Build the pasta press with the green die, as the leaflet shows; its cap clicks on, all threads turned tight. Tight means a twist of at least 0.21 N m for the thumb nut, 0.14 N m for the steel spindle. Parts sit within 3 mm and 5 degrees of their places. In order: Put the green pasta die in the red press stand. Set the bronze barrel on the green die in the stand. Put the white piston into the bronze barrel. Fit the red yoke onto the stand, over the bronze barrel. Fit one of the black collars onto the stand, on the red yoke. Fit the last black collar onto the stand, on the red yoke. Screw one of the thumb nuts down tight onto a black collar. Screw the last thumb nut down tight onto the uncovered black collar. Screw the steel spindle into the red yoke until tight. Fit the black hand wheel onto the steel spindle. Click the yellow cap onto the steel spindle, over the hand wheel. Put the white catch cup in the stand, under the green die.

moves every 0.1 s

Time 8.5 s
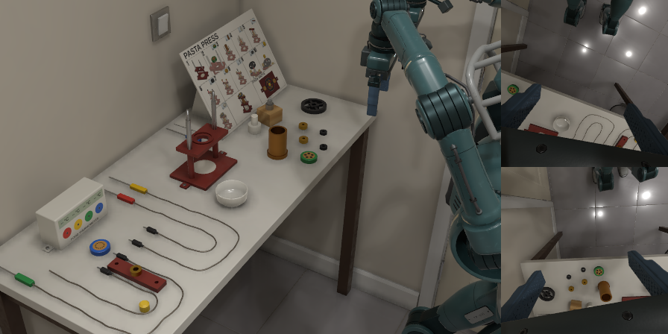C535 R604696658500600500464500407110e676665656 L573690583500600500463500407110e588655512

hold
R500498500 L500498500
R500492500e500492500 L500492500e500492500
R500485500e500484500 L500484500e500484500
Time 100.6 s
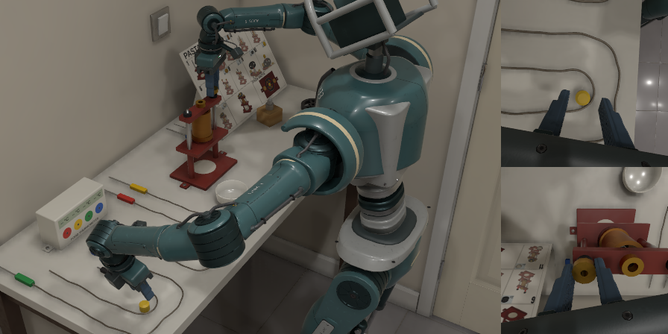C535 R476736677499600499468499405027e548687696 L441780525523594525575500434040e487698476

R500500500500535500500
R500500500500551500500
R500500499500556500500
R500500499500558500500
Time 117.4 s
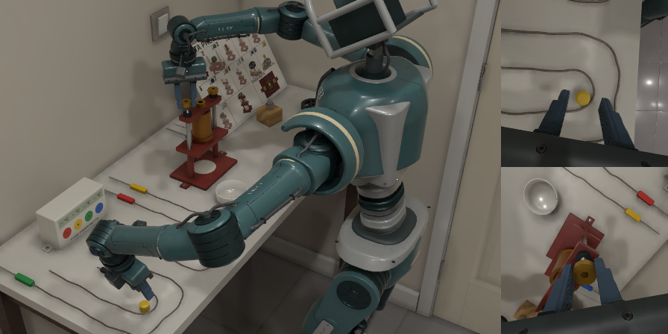C535 R459732651500600499403500477027e530680674 L441780525523594525575500434040e487698476

hold
R501503499
R502507498
R501510498
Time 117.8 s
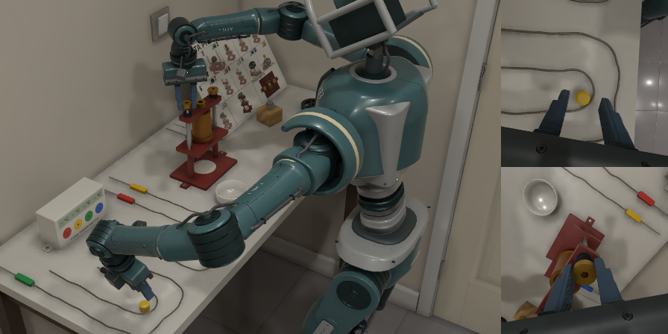C535 R459733651500600499403499478027e530681675 L441780525523594525575500434040e487698476

R500509500499503500500
R500506500499521500500
R499503500500540500500
R499503500500550500500
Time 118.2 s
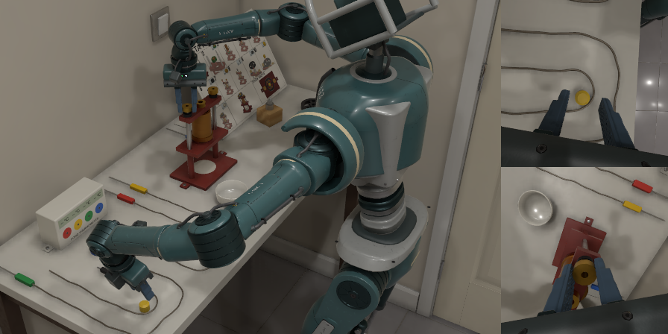C535 R459735651500600498400500497027e530681675 L441780525523594525575500434040e487698476

R499503500500553500500
R499503501500554500500
R499503501500553500500
R499503501500553500500e500494498
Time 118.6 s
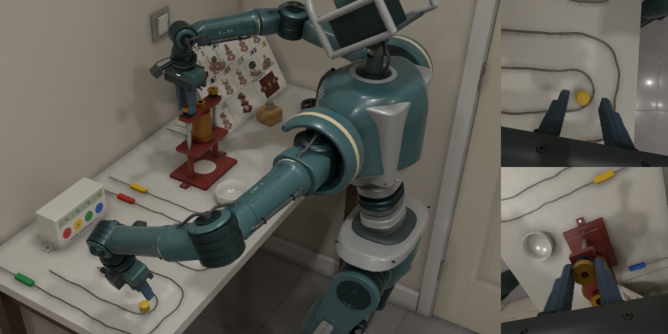C535 R459735651499600498431501572027e530680675 L441780525523594525575500434040e487698476

R499503501500553500500
R499503501500553500500
R500503501500554500500
R500503501500554500500
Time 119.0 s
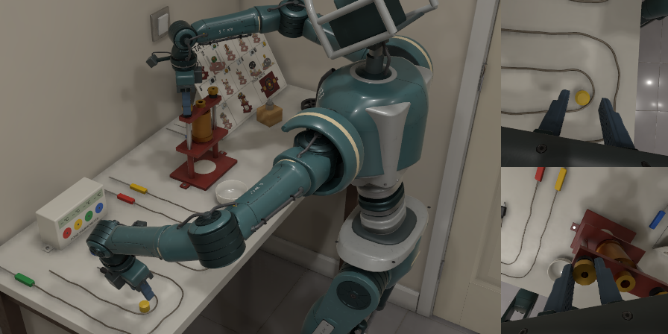C535 R459735651499600498500502600027e530678674 L441780525523594525575500434040e487698476

R500503501500553499500
R500503501500553499500
R500502501500553500500
R501502501500553500500
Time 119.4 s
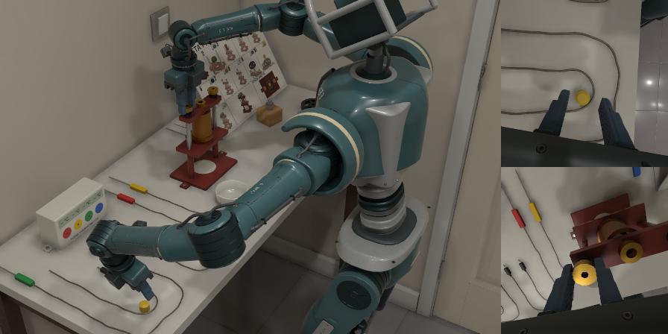C535 R459735651499600498562502579027e531676674 L441780525523594525575500434040e487698476

R501502501500554500500
R501502501500554500500
R501502500500553500500
R501502500500553500500e499492496
